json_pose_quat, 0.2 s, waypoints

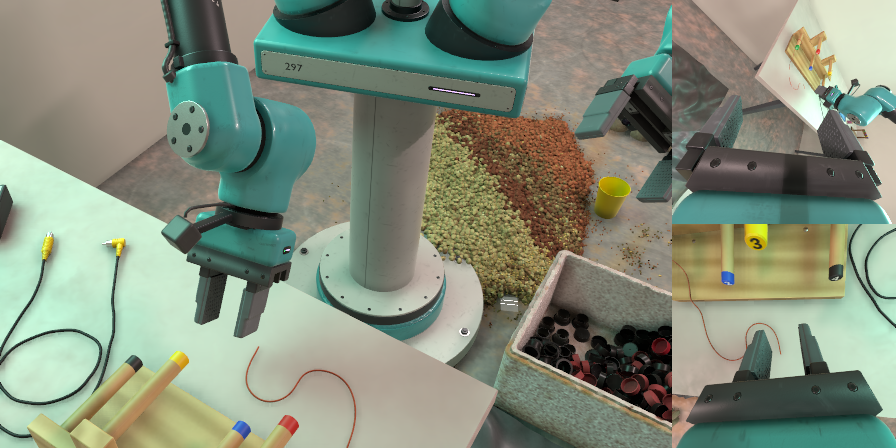R 768 -41 74, 61 -6 -79, -14 -99 -3, 36. L 556 332 200, 81 -39 -43, -4 -78 63, 94. Camera 1183 182 662, -69 -18 -70, -26 97 1
{"right": {"position": [0.768, -0.041, 0.074], "rotation": [0.010, 0.944, -0.071, 0.322], "gripper": 0.036}, "left": {"position": [0.556, 0.332, 0.200], "rotation": [0.305, 0.835, 0.139, 0.437], "gripper": 0.094}}

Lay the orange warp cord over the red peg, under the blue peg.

{"right": {"position": [0.775, -0.028, 0.053], "rotation": [0.010, 0.955, -0.039, 0.295]}}
